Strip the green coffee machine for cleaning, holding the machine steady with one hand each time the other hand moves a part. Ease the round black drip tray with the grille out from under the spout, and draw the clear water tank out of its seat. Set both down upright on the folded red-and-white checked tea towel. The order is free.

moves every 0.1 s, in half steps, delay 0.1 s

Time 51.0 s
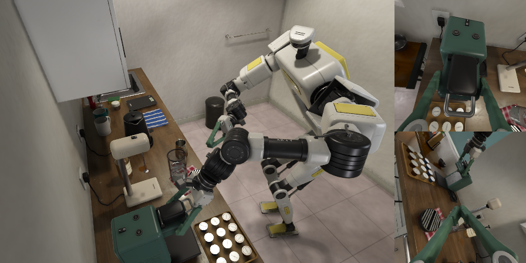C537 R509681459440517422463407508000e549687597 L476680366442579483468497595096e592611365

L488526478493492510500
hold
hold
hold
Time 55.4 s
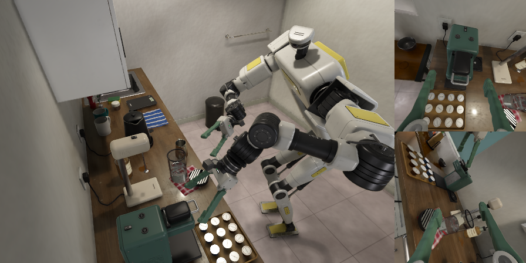C537 R508682458440517422463408508112e549687597 L496666373437575481468498595124e610614358

L563472521
L553478517
R500500500 L537484513
L526490508
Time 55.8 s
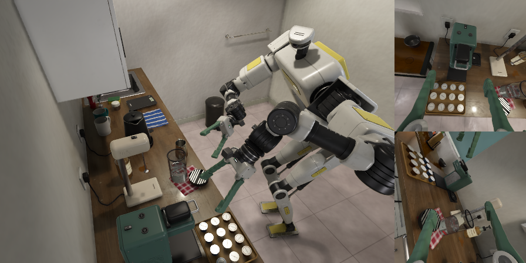C537 R508682458440517422463408508124e549687597 L507661376437575480468498595124e617616357

L513496504
L504500501
hold
hold
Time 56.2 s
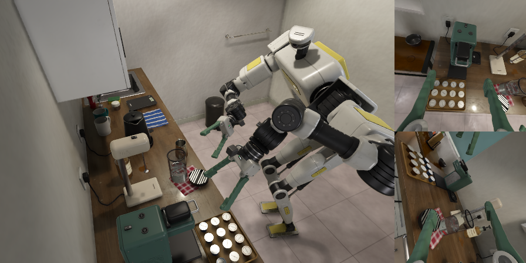C537 R508682458440517422463408508124e549687597 L509660377437576481468498595124e617616357

hold
hold
hold
hold
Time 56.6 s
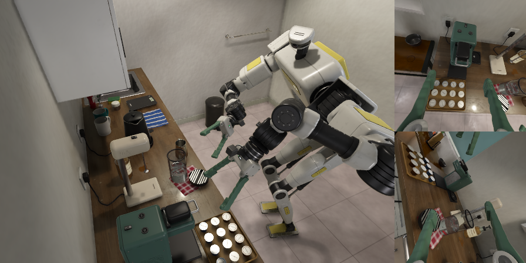C537 R508682458440517422463408508124e549687597 L509660377438576481468498595124e617616357

hold
hold
hold
hold
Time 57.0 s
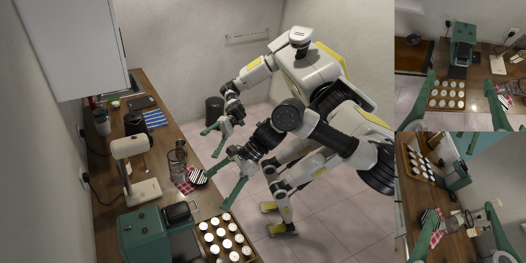C537 R508682458440517422463408508124e549687597 L509660377438576481468498595124e617616357

done
